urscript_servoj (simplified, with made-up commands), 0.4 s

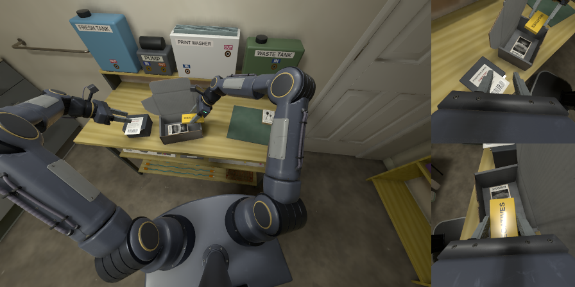R joints 0 50 14 77 10 48 98, 580 -4 115, 7 63 -77, 99 -12 -1, 59. L joints 13 36 -14 71 35 70 78, 584 298 173, 27 -62 -74, -90 -43 3, 44. Torso joints 434. Base. Camera 42 -14 674, 53 -11 -84, -21 -98 0
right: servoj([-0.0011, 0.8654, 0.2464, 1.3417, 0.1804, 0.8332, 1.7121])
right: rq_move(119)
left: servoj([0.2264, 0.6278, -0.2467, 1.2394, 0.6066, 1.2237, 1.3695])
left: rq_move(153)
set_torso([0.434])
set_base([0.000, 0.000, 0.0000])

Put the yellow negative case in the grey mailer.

right: servoj([-0.1561, 1.0148, 0.2424, 1.1621, 0.1603, 0.8856, 1.7511])
right: rq_move(133)
left: servoj([0.2264, 0.6271, -0.2465, 1.2403, 0.6068, 1.2240, 1.3692])
set_base([0.000, 0.000, 0.0001])
